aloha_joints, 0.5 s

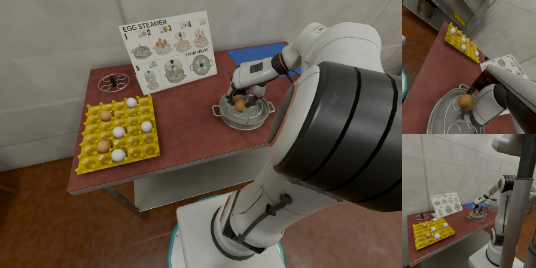R joints 41 -6 115 14 92 -149, 451 -148 101, 19 -4 -98, 43 90 4, 23, tips 22 35 176, 22 95 178, 9 64 89, -15 61 79, -32 60 72. Torso joints 308. Base. Camera 12 136 566, 58 -16 -80, -27 -96 0
[0.718, -0.099, 2.003, 0.251, 1.609, -2.599, 0.17, 0.022, 0.035, 0.176, 0.022, 0.095, 0.178, 0.009, 0.064, 0.089, -0.015, 0.061, 0.079, -0.032, 0.060, 0.072, 0.308, 0.000, 0.000, 0.000]

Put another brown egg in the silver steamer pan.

[0.727, -0.090, 2.042, 0.290, 1.565, -2.630, 0.06, 0.022, 0.043, 0.174, 0.022, 0.088, 0.176, 0.009, 0.064, 0.089, -0.015, 0.061, 0.079, -0.031, 0.060, 0.073, 0.308, 0.000, 0.000, 0.000]
